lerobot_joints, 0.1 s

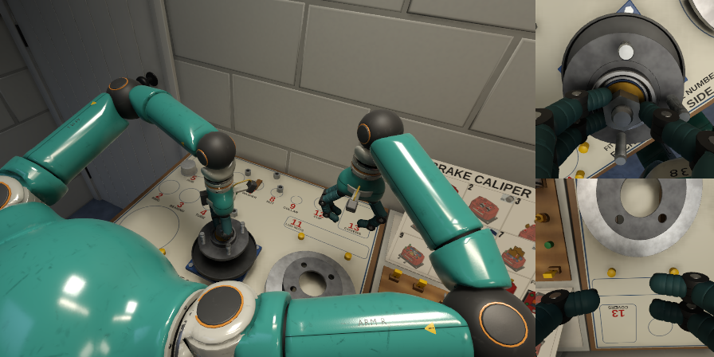R joints 108 99 -55 114 113 -105 -45, 419 -340 210, -1 0 -100, -1 100 0, 37, tips 0 -28 130, 12 26 131, -12 26 131. L joints 131 31 -72 111 -74 89 -24, 326 -74 136, 0 0 -100, -69 -72 0, 22, tips 0 19 145, 12 -19 146, -12 -21 146. Torso joints 374. Base. Camera -42 -337 710, 68 29 -67, 43 -90 5
{"right_j1.pos": 108.4, "right_j2.pos": 99.1, "right_j3.pos": -55.1, "right_j4.pos": 113.8, "right_j5.pos": 112.8, "right_j6.pos": -104.9, "right_j7.pos": -44.9, "right_grip.pos": 29, "right_thumb_x.pos": 0.0, "right_thumb_y.pos": -27.7, "right_thumb_z.pos": 129.6, "right_index_x.pos": 11.5, "right_index_y.pos": 26.4, "right_index_z.pos": 130.6, "right_middle_x.pos": -11.5, "right_middle_y.pos": 26.4, "right_middle_z.pos": 130.9, "left_j1.pos": 130.8, "left_j2.pos": 30.7, "left_j3.pos": -72.5, "left_j4.pos": 111.5, "left_j5.pos": -74.0, "left_j6.pos": 89.2, "left_j7.pos": -24.0, "left_grip.pos": 18, "left_thumb_x.pos": 0.0, "left_thumb_y.pos": 19.4, "left_thumb_z.pos": 144.9, "left_index_x.pos": 11.5, "left_index_y.pos": -18.6, "left_index_z.pos": 145.9, "left_middle_x.pos": -11.5, "left_middle_y.pos": -21.2, "left_middle_z.pos": 146.5, "t1.pos": 373.6, "forward.pos": 0.0, "left.pos": 0.0, "turn_left.pos": 0.0}

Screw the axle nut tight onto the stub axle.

{"right_j1.pos": 108.4, "right_j2.pos": 99.1, "right_j3.pos": -55.1, "right_j4.pos": 113.8, "right_j5.pos": 112.8, "right_j6.pos": -104.9, "right_j7.pos": -44.8, "right_grip.pos": 30, "right_thumb_x.pos": 0.0, "right_thumb_y.pos": -27.8, "right_thumb_z.pos": 129.6, "right_index_x.pos": 11.5, "right_index_y.pos": 26.6, "right_index_z.pos": 130.7, "right_middle_x.pos": -11.5, "right_middle_y.pos": 26.9, "right_middle_z.pos": 130.9, "left_j1.pos": 128.1, "left_j2.pos": 29.8, "left_j3.pos": -69.5, "left_j4.pos": 111.6, "left_j5.pos": -75.8, "left_j6.pos": 92.3, "left_j7.pos": -52.4, "left_grip.pos": 6, "left_thumb_x.pos": 0.0, "left_thumb_y.pos": 7.6, "left_thumb_z.pos": 140.2, "left_index_x.pos": 11.5, "left_index_y.pos": -12.1, "left_index_z.pos": 143.9, "left_middle_x.pos": -11.5, "left_middle_y.pos": -9.5, "left_middle_z.pos": 142.4, "t1.pos": 373.6, "forward.pos": 0.0, "left.pos": 0.1, "turn_left.pos": 0.0}
